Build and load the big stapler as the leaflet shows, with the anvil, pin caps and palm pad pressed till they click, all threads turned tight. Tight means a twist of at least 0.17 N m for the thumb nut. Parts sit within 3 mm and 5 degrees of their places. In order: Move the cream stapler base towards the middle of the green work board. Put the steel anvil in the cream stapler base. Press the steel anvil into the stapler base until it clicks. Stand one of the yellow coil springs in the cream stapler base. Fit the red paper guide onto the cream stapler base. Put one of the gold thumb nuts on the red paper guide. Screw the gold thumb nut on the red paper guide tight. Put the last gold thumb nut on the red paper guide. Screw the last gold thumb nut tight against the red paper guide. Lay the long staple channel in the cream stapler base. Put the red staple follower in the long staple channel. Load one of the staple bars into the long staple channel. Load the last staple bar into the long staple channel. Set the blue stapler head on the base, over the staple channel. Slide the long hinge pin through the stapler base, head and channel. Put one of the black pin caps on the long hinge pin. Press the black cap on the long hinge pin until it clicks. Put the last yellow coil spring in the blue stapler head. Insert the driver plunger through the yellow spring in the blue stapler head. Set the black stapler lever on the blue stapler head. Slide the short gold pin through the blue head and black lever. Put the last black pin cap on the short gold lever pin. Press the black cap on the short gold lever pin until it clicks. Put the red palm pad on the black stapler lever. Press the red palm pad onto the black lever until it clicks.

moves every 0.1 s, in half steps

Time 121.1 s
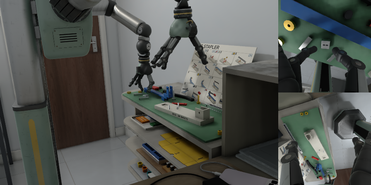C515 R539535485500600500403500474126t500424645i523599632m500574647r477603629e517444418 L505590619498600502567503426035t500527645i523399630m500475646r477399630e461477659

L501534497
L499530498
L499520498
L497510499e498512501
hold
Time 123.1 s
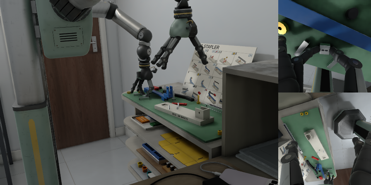C515 R539535485500600500403500474126t500424645i523599632m500574647r477603629e517443418 L505596619498600502566503425019t500519644i523410639m500483646r477410639e462481658

L497480499
L496458498502496499500i500504502r500504502
L491442487502486499500i500504502r500504502
L483438471499474498500
L472450444497464499500i500504502r500504502
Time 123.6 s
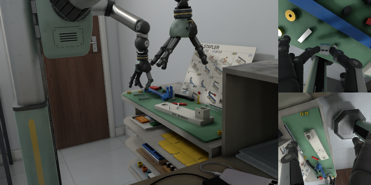C515 R539535485500600500403500474126t500424645i523599632m500574647r477603629e517443418 L503584615499600501576502435019t500519644i523418643m500483646r477418643e459477660

L464466421498456501500
L474480410500450500500
Re502500503 L490488408500446500500i500502501r500502501e568500462
L505492410498444501500e577500449
L518494411498444501500
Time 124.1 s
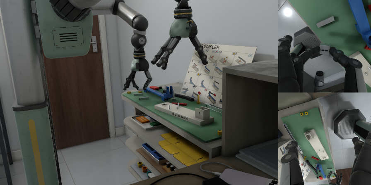C515 R539535485500600500403500474126t500424645i523599632m500574647r477603629e517443418 L500579591498600500597502477019t500519644i523421645m500483646r477421645e472476652

L525498411500444500500
L530500415500444500500
L538500420497446499500
L547500423497446499500e559498434
L563504436498448501500e554484430
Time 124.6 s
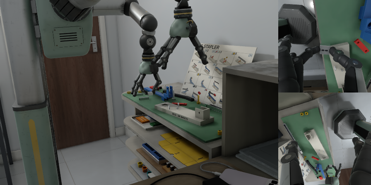C515 R539535485500600500403500474126t500424645i523599632m500574647r477603629e517443418 L511580569498600499596502528019t500519644i523421645m500483646r477421645e491479635

L575508450500450500500e547496437
L570518465500460500500e532518450
L559524480499470498500e522522464
L533532492499482498500
L509532499
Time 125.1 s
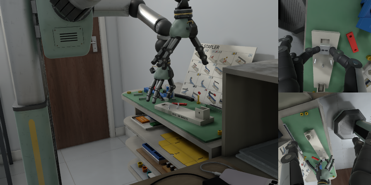C515 R539535485500600500403500474126t500424645i523599632m500574647r477603629e517443418 L526587562498600498584503554019t500519644i523421645m500483646r477421645e499482623

L497520502
L497504502499500498500
hold
L498498501
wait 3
L497498502
hold
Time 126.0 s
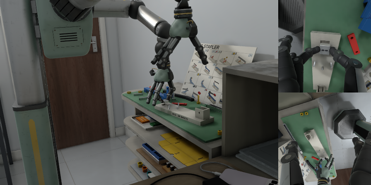C515 R539535485500600500403500474126t500424645i523599632m500574647r477603629e517443418 L526588562498600498584503554019t500519644i523421645m500483646r477421645e499483623

hold
hold
L497504502
L497508502
L497508502
L497506502
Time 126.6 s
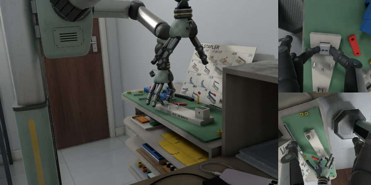C515 R539535485500600500403500474126t500424645i523599632m500574647r477603629e517443418 L526590562498600498584503554019t500519644i523421645m500483646r477421645e499484623

L497504502
hold
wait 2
L499498498
L499500498
hold
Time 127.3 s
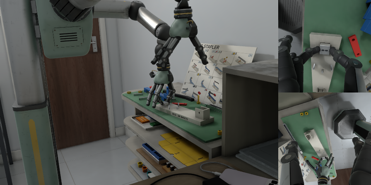C515 R539535485500600500403500474126t500424645i523599632m500574647r477603629e517443418 L526591562498600498584503554019t500519644i523421645m500483646r477421645e499485623

L498502501
L498502501
hold
hold
Lt500496499m500507498
Lt500499500m500501500
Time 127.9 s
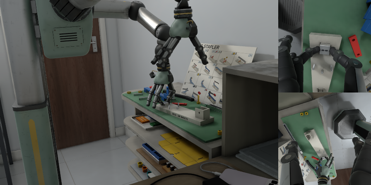C515 R539535485500600500403500474126t500424645i523599632m500574647r477603629e517443418 L526591562498600498584503554020t500520644i523421645m500482646r477421645e499485623

Lt500501500m500499500
hold
Lt500502500m500500499
Lt500502500m500500499
Lt500504500m500498499
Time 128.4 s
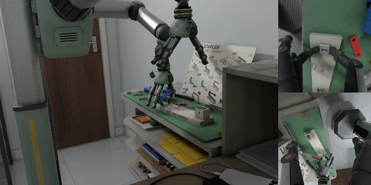C515 R539535485500600500403500474126t500424645i523599632m500574647r477603629e517443418 L526591562498600498584503554023t500521644i523421645m500480646r477421645e499485623

Lt500505500
L498496501501500502500m500498500
L498490501t500504500
L497486499t500501500i500493496r500493496
L496486501i500486492m500499501r500486492
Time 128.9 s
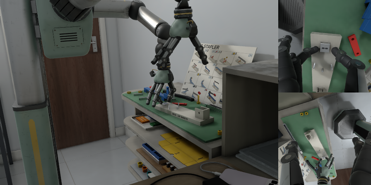C515 R539535485500600500403500474126t500424645i523599632m500574647r477603629e517443418 L526590562497600498584503554029t500526644i523420644m500478646r477420644e499484622

L497488502i500486492r500486492
L497492502t500499501i500487491r500487491
Li500489492r500489492
Li500491493r500491493
hold
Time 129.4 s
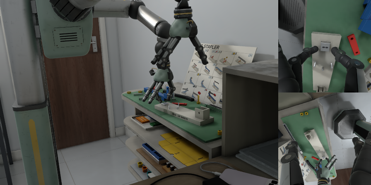C515 R539535485500600500403500474126t500424645i523599632m500574647r477603629e517443418 L526588562497600498584503554030t500525645i523398630m500477647r477398630e499483623

hold
Lt500496500i500499499m500504500r500499499
Lt500494500m500505500
Lm500506500
Lt500494500m500506500
Lt500494500m500506500
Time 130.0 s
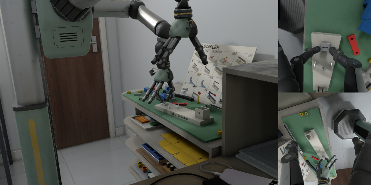C515 R539535485500600500403500474126t500424645i523599632m500574647r477603629e517443418 L526588562497600499584503554020t500520645i523399630m500483647r477399630e499483623

Lt500494500m500506500
Lt500494500m500506500
Lt500494500m500506500
Lt500494500m500506500
L498500501t500494500m500506500
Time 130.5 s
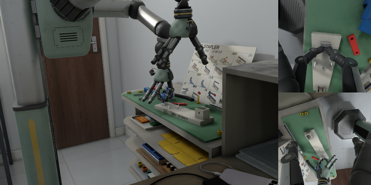C515 R539535485500600500403500474126t500424645i523600632m500574647r477603629e517443418 L526588562497600498584503554001t500511645i523399631m500492647r477399631e499484623

L498502501t500498499m500503499
L498504501t500490495i500500499m500516492r500500499
L498506501t500485493i500505504m500523488r500505504
L498506501t500492497i500509507m500512495r500509507
L498506501t500497499i500508506m500504498r500508506
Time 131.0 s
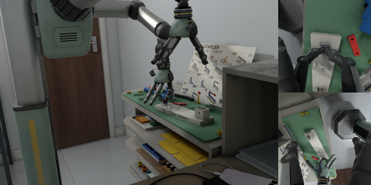C515 R539535485500600500403500474126t500424645i523600632m500574647r477603629e517443418 L526590562498600499584503554000t500507644i523406636m500495647r477406636e499484622

L498508501t500498499i500502501r500502501
L497512502t500486493i500496497m500523487r500496497
L496514501t500475484m500539471
L496516501t500468477i500496497m500546459r500496497
L496518501i500499499m500546459r500499499
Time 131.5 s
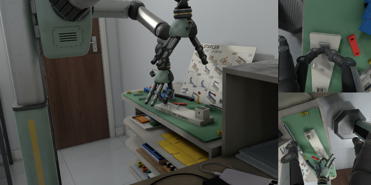C515 R539535485500600500403500474126t500424645i523600632m500574647r477603629e517443418 L526590562498600499584502554000t500506643i523410639m500496645r477410639e499485622

Li500501500m500546460r500501500
hold
Li500498499r500498499
Li500497498r500497498
R497498499t500502500i500503497m500498500 L496512501t500470479i500496497m500545461r500496497
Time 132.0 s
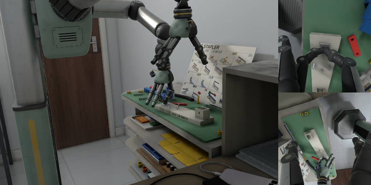C515 R539535485500600500403500474126t500424645i523600632m500574647r477603629e517443418 L526590563498600499584502554000t500505643i523413642m500495645r477413642e499485622

R487500492t500506500m500495500 L496496501t500477487i500496497m500537474r500496497
R473504482500502500500t500509500m500492500 L492476506t500493497i500488491m500515492r500488491
R465520473501512497500t500510500m500490500 L484456527t500505501i500488492m500497500r500488492
R462536468499526496500t500510499m500490499 L473446554501500497500t500506502i500483487m500494501r500483487
R473542474500546493500t500508499m500489499 L463448578i500489491r500489491e452458573
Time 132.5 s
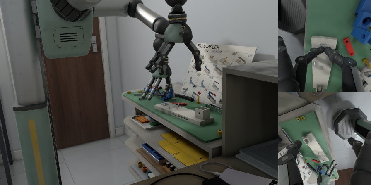C515 R533540479502600500401502484108t500436646i523599632m500562647r477603629e514448411 L523583568498600499584502554000t500509644i523404635m500492646r477404635e495480629

R490540485501560490500t500507499m500489499 L458452593i500494495r500494495e440458576
R503538491501566490500t500506499m500489500 L458456600500500500500i500498498m500499500r500498498
R509538492502568489500t500506500m500489501 L457456601502500499500t500501500
R513536494504568488500t500507500m500489501e513514508 L457456598
R514534493506568487500t500508500m500489500e514510510 L458456595i500498498r500498498
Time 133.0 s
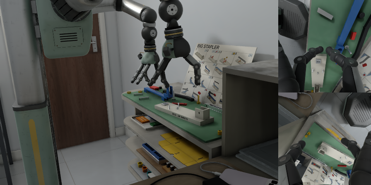C515 R534551476511599498410511543083t500445645i523599632m500545647r477603629e515453410 L512571594500600499584501554004t500512645i523399631m500490647r477399631e474471650

R516532494507568486500t500509500m500488500e515514512 L461460586e418464547
R517534496508568487500t500509500m500488500e517516511 L467466573502500499500e430464535
R519534497510568486500t500509500m500488500 L476474554
R522532497512568485500t500509500m500488500 L484482537
R522532497513568487500t500509500m500489500 L492492520
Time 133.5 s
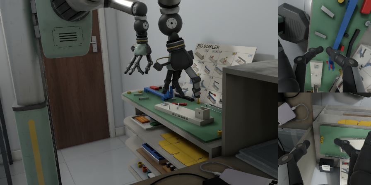C515 R540560475521598495455514588054t500456645i523599632m500528647r477603629e519458413 L505563612500600500584500554005t500512645i523399631m500490647r477399631e456465660

R525530498514566486500t500510500m500494500
R530526502516566484500t500511500m500496500e516514516
R532524505516566484500t500512500e520510523
R539522508516564484500t500512500e520514520 L497498499
R548524511517558486500t500503499i500503497m500494498e521518524
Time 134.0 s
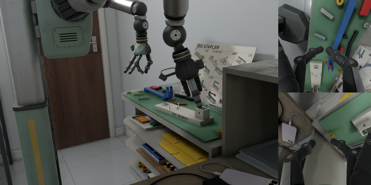C515 R548567475529595493511504599034t500469645i523599632m500521647r477603629e524462418 L505562612500600500584500554005t500512645i523399631m500490647r477399631e455465660

R573528519512540489500t500511496i500501499m500481492r500497502e523530523
R588536523508520494500t500503500i500504497m500501500r500499500e526544528
R565556515503508498500t500502500m500501501e523544528
R534572504t500500502m500511504r500502498
R513562498t500501501r500501499
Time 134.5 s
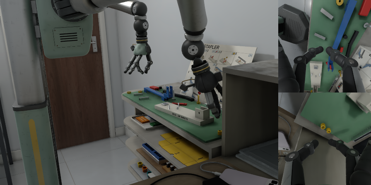C515 R566581479533594491537496593023t500476644i523602630m500517646r477601630e530472425 L505563613500600500584500554005t500512645i523399631m500490647r477399631e455465660

R506540498
R502520499e503522501
hold
hold
hold
hold
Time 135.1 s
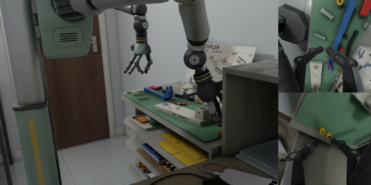C515 R568587479534594492536495593026t500478645i523602629m500521647r477602629e530477425 L504562613500600500584500554005t500512645i523399631m500490647r477399631e455465660

hold
L499498498
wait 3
R496508498
R496516498
R498522497
R498526497
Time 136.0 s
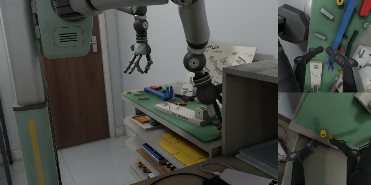C515 R567590479534594492536495593026t500478645i523602629m500521647r477602629e530478425 L505562612500600500584500554005t500512645i523399631m500490647r477399631e455465660

R498528497
R497528499
R497520499
R497516499
hold
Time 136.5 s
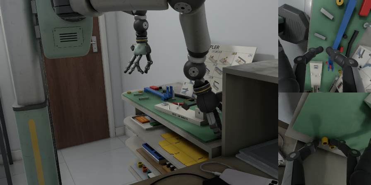C515 R567597479534594492536495593026t500478645i523602629m500521647r477602629e531482427 L505562612500600500584500554005t500512645i523399631m500490647r477399631e455465660

hold
hold
R497502499
R498504501
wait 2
R501500497t500502500m500499500r500501500
R501496497t500505500m500496500
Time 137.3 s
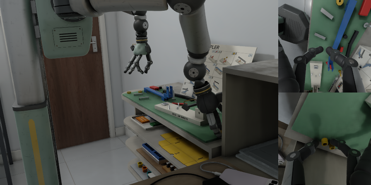C515 R567597479534594492536495593025t500478645i523602629m500521646r477602629e531483427 L505562612500600500584500554005t500512645i523399631m500490647r477399631e455465660

Rt500505500
Rt500505500m500496500
Rt500501500m500496500
Rm500496500
R500498500m500496500
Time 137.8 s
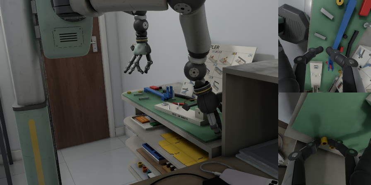C515 R568597478534594492536495593016t500481645i523602629m500514646r477603629e531482426 L505562612500600500584500554005t500512645i523399631m500490647r477399631e455465660

Rm500495500
Rm500495500
Rm500495500
Rt500504499i500499500m500497499
Rt500508497i500496503m500493496r500497503
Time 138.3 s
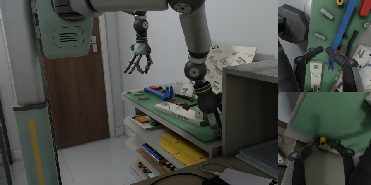C515 R568597478534594492536495593012t500481645i523601630m500511647r477603629e531482426 L505562612500600500584500554005t500512645i523399631m500490647r477399631e455465660

Ri500494505m500493496r500493506
Rt500508498i500494505m500494497r500492506
Rt500505499i500494505m500497499r500494505
Ri500493505r500496503
Ri500494504m500496499r500497502
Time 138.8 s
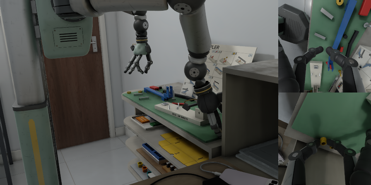C515 R568597478534594492536495593011t500482645i523594636m500511646r477595636e531482426 L505562612500600500584500554005t500512645i523399631m500490647r477399631e455465660

Rr500499500
Ri500499501r500499500
Rr500498501
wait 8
R498496501
hold
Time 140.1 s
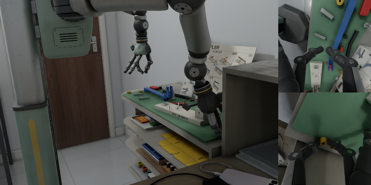C515 R568597478534594492536495593012t500482645i523590639m500511647r477591638e531482426 L505562612500600500584500554005t500512645i523399631m500490647r477399631e455465660

hold
hold
R497476499t500507498m500494498r500498501
R497452499i500499501m500493497r500496502
R495426503500496500500t500506498i500498501r500496503
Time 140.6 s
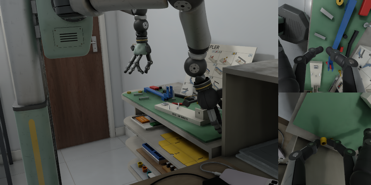C515 R568592479534594492536495593011t500483645i523591639m500511647r477589639e530480425 L505562612500600500584500554005t500512645i523399631m500490647r477399631e455465660

R490412514500492500500i500499501r500497502
R477414544500488500500m500492497
R463426578498484501500t500506498i500499500m500491497r500497502
R455452599498482501500i500501499m500491496r500496502e535472575
R452474609498482501500i500500499r500496502e538480590 L498500501
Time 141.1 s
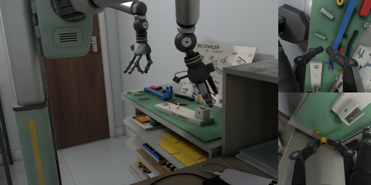C515 R561573494534594497524495597010t500483645i523588640m500511647r477585642e533470432 L505562612500600500584500554005t500512645i523399631m500490647r477399631e455465660

R449488611500480500500i500496502r500496502e536492601
R447496612500480500500e530496607
R449500611500480500500i500493504e523492614
R449504611500480500500e514482623
R450514610500482500500e506496625
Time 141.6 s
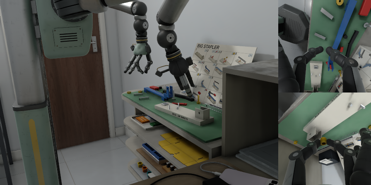C515 R547572525534594503506495600010t500483645i523583643m500511646r477581644e540467462 L505562612500600500584500554005t500512645i523399631m500490647r477399631e455465660

R452528604500484500500i500497501r500499500e500520613
R462544580502486499500
R476556550502490499500
R489552519503494501500
R497542502e503540501
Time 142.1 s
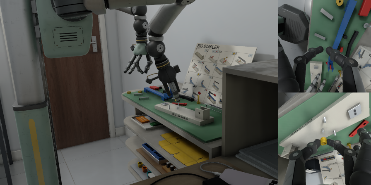C515 R539582544534594506495496600010t500483645i523580644m500511646r477580644e539476482 L504563613500600500584500554005t500512645i523399631m500490647r477399631e455465660

R499520496e503526493
R498504497e499512496 Le505494497
R499496498e502500499
Re501502497
hold
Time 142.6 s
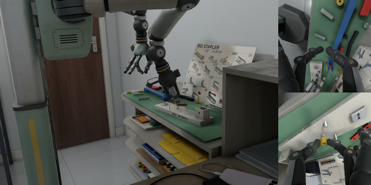C515 R538587544534594507494495600010t500483645i523580644m500511646r477580644e540480482 L504563613500600500584500554005t500512645i523399631m500490647r477399631e455465660

hold
L498500497
hold
R499500498
R497502499
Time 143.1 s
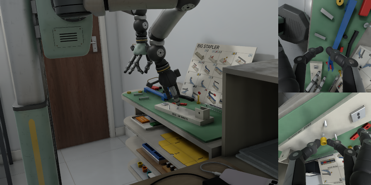C515 R539587544534594507495495600010t500483645i523580644m500511646r477580644e540479481 L504562613500600500584500554005t500512645i523399631m500490647r477399631e455464660

R497504499498500501500
R497506499
R497504499
R496504498500498500500
hold
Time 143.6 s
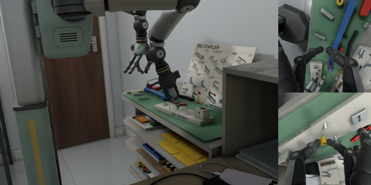C515 R538588544533594506494496600010t500483645i523580644m500511646r477580644e539481482 L504562613500600500584500554005t500512645i523399631m500490647r477399631e455464660

R499504498
R499504498
R499504498
R499504498
R499504498
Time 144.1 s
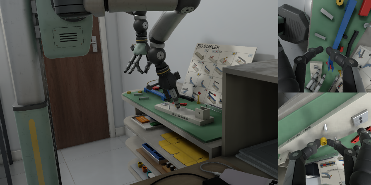C515 R538590544533594506494496600010t500483645i523580644m500511646r477580644e539482483 L504562613500600500584500554005t500512645i523399631m500490647r477399631e455464660

R499504498
R499498498
hold
hold
hold
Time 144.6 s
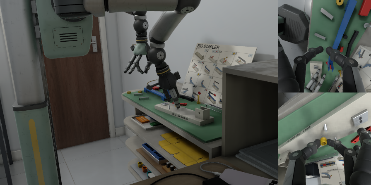C515 R538590544533594506494496600010t500483645i523580644m500511646r477580644e539482483 L505562613500600500584500554005t500512645i523399631m500490647r477399631e455464660

hold
hold
R499494498
R499490498
R499488498
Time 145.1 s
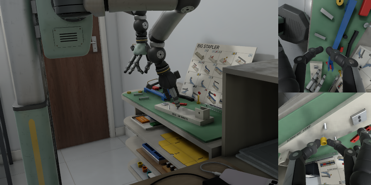C515 R538588544533594506494496600010t500483645i523580644m500511646r477580644e539481482 L504562613500600500584500554005t500512645i523399631m500490647r477399631e455464660

R498490497
hold
R499496498
hold
R499498498
hold
hold
hold
R498498497
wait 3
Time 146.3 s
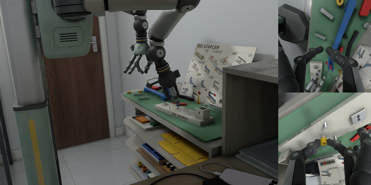C515 R538587544533594506494496600010t500483645i523580644m500511646r477580644e539480482 L504562613500600500584500554005t500512645i523399631m500490647r477399631e455464660

R499502496
R498504497
R498504497
R498502497
R498504497
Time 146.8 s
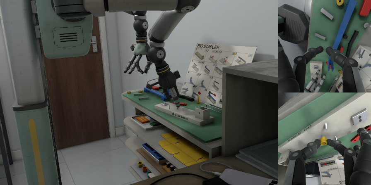C515 R538588544533594506494496600010t500483645i523580644m500511646r477580644e539481482 L504562613500600500584500554005t500512645i523399631m500490647r477399631e455464660

R499504498
R499504498
R499504498t500507497m500492497
R499504498
R499504498
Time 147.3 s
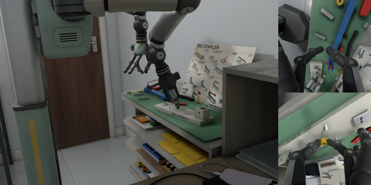C515 R538590544533594506494496600010t500483645i523580644m500511646r477580644e539482482 L504562612500600500584500554005t500512645i523399631m500490647r477399631e455464660

R499498498
hold
hold
hold
hold
